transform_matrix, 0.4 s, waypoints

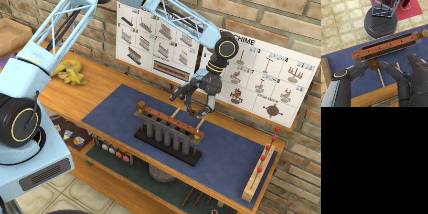R 682 -78 229, -41 -1 -91, -5 100 2, 24, tips 0 -25 176, 30 96 176, 0 22 177, -30 96 176. Camera 79 -702 1078, 42 58 -70, 82 -57 1
matrix: -0.912 -0.050 -0.407 0.682 -0.052 0.999 -0.006 -0.078 0.406 0.016 -0.914 0.229; gripper: 0.024; thumb: 0.000 -0.025 0.176; index: 0.030 0.096 0.176; middle: 0.000 0.022 0.177; ring: -0.030 0.096 0.176

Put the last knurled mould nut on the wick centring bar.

matrix: -0.902 -0.129 -0.412 0.661 -0.122 0.992 -0.044 -0.139 0.414 0.010 -0.910 0.237; gripper: 0.009; thumb: 0.000 -0.016 0.173; index: 0.030 0.095 0.176; middle: 0.000 0.009 0.173; ring: -0.030 0.095 0.176
